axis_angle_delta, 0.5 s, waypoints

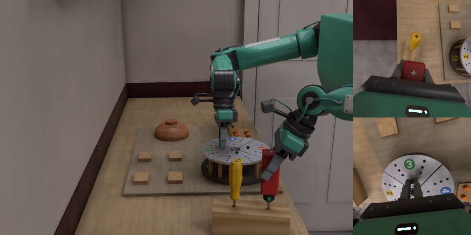R 524 59 105, 2 14 -99, -6 -99 -14, 10. L 476 403 176, 48 -12 -87, -25 -97 0, 42. Base. Camera 743 1322 635, -5 -95 -32, -100 6 -2

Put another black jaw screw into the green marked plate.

right position: 0.0 -0.1 0.0; rotation: 1.00 -0.03 -0.04 0.4; gripper: 2.3
left position: 0.0 -0.1 0.0; rotation: -0.34 0.76 -0.55 0.4; gripper: 3.2
base: 0.0 0.1 0.0
